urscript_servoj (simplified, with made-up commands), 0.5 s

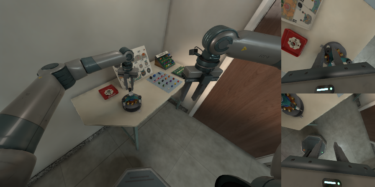R joints 106 56 -85 131 -72 98 -104, 438 -264 1008, 0 0 -100, 0 -100 0, 50. L joints 87 16 -86 78 87 -93 50, 683 42 874, 0 0 -100, -20 -98 0, 32. Torso joints 624. Base. Camera 137 -7 1352, 71 -5 -70, -7 -100 0
right: servoj([1.8447, 0.9822, -1.4851, 2.2836, -1.2505, 1.7045, -1.8108])
right: rq_move(155)
left: servoj([1.5266, 0.2724, -1.5048, 1.3565, 1.5120, -1.6151, 0.8760])
left: rq_move(192)
set_torso([0.624])
set_base([0.000, 0.000, 0.0000])

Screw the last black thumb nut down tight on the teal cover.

right: servoj([1.8457, 0.9823, -1.4845, 2.2832, -1.2494, 1.7049, -1.8110])
left: servoj([1.5219, 0.2725, -1.4969, 1.3596, 1.5042, -1.6221, 2.1180])
set_base([0.000, 0.000, -0.0002])
